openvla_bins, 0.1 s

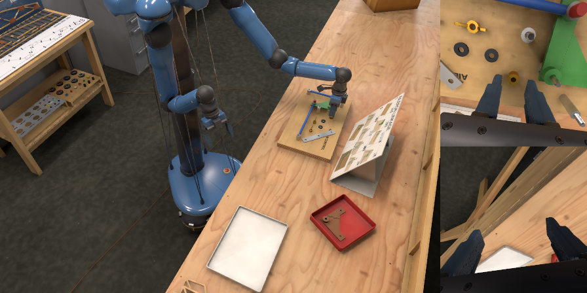R 3 -32 1535, 28 80 52, 86 -45 23, 94. L 570 -177 1765, 3 67 75, 44 -68 59, 36. Base. Camera 1286, -3 -67 -74

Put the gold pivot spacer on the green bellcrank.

128 128 128 128 128 128 255 128 129 128 128 128 128 97 128 128 128
